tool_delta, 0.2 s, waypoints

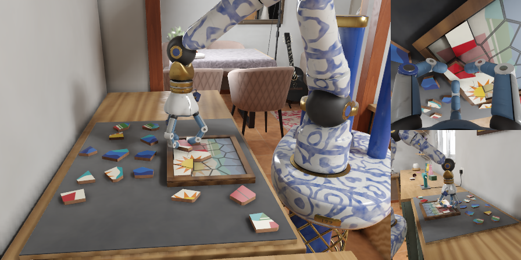R -41 367 813, -3 100 -4, 55 -2 -83, 37, tips 0 -26 132, 22 13 132, -23 13 133. Base. Camera 407, 0 37 93, 100 0 0

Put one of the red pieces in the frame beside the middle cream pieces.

R500500505499499500485t500504498i493498496m509495495
